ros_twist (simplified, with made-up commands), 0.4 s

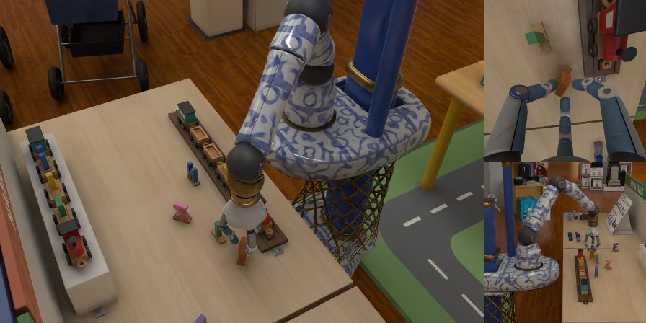R 438 307 886, 0 -1 -100, -76 65 -1, 28, tips 0 -22 147, 19 11 147, -19 11 147. Base. Camera 765 905 1796, -34 -63 -70, -88 47 0

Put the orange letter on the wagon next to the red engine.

twist: {linear: {x: -0.001, y: -0.001, z: -0.014}, angular: {x: 0.02, y: -0.01, z: 0.00}}
gripper: {position: 0.016}
thumb: {thumb_x: 0.000, thumb_y: 0.000, thumb_z: 0.000}
index: {index_x: -0.002, index_y: -0.001, index_z: 0.000}
middle: {middle_x: 0.001, middle_y: 0.000, middle_z: 0.000}
cmd_vel: {linear: {x: 0.000, y: 0.000}, angular: {z: 0.000}}
